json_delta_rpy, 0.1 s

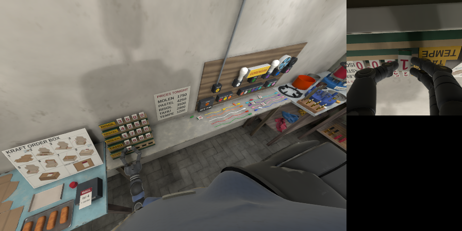R 583 138 78, 100 2 10, -3 99 10, 28, tips 0 -25 175, 15 25 177, -15 26 177. Base. Head -21 49. Camera 126 -30 885, 62 -23 -75, -36 -93 0

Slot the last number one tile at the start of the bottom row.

{"arm": {"position": {"x": 0.8, "y": -0.1, "z": -1.7}, "grip": 0.09}}
